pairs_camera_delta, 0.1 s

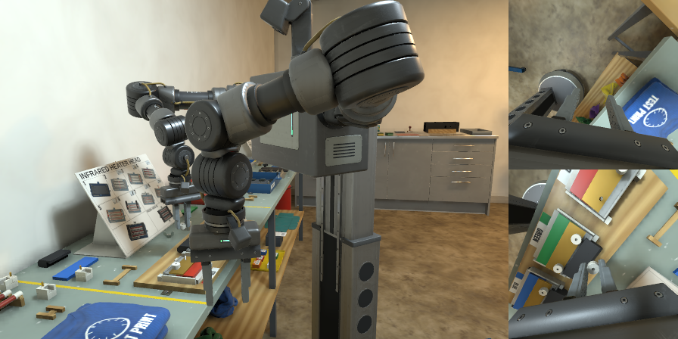R -219 166 1078, 2 98 19, -83 12 -55, 21. L -45 211 595, 3 98 19, -99 5 -11, 48. Base. Camera 461, -2 -98 -18

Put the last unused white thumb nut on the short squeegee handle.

R: position x=+15 y=+11 z=-65 rotation rx=-0.6 ry=-17.2 rz=-3.3 grip=-8 | L: position x=+0 y=-1 z=+0 | base forward=+0 left=+0 turn_left=+0.0
